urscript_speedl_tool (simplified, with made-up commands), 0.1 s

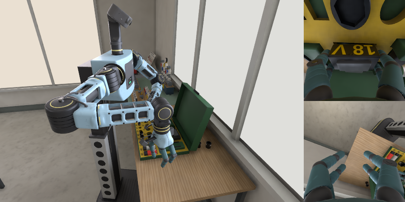R 35 496 485, 3 100 -1, -56 2 83, 43, tips 19 -30 131, 19 29 131, -19 29 131, -19 -30 131. L 72 752 971, 46 89 4, -18 5 98, 107, tips 19 60 132, 19 -63 132, -19 -58 132, -19 57 132. Base. Camera 812, 0 45 89, 100 1 0

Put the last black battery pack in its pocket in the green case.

right: speedl(in_tool([0.000, 0.000, 0.000, 0.00, 0.00, 0.00]), a=5)
right: rq_move(157)
right: set_thumb([0.000, 0.000, 0.000])
right: set_index([0.000, 0.000, 0.000])
right: set_middle([0.000, 0.000, 0.000])
right: set_ring([0.000, 0.000, 0.000])
left: speedl(in_tool([0.004, 0.011, -0.006, 0.00, 0.00, 0.00]), a=5)
left: rq_move(45)
left: set_thumb([0.000, 0.000, 0.000])
left: set_index([0.000, 0.000, 0.000])
left: set_middle([0.000, 0.000, 0.000])
left: set_ring([0.000, 0.000, 0.000])
set_base([0.000, 0.000, 0.00])
